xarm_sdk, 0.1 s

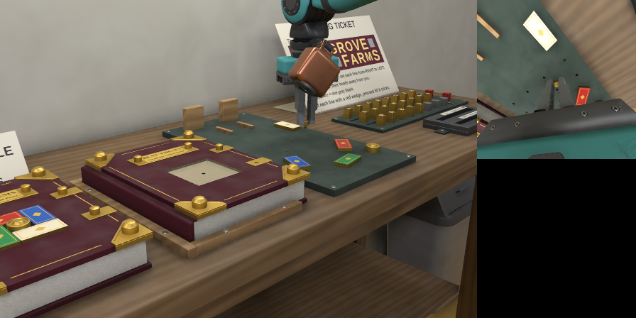R 732 -108 45, 0 0 -100, -50 -87 0, 11. Base. Camera 78 704 315, 68 -65 -32, -69 -72 -1
arm.set_servo_cartesian([731.5, -107.7, 44.6, 179.8, 0.0, -29.9])
arm.set_gripper_position(83)
base.move(0.0, 0.0, 0.0)

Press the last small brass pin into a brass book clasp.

arm.set_servo_cartesian([703.6, -38.4, 60.7, 179.9, 0.1, -29.8])
arm.set_gripper_position(2)
base.move(-0.2, 0.0, 0.0)
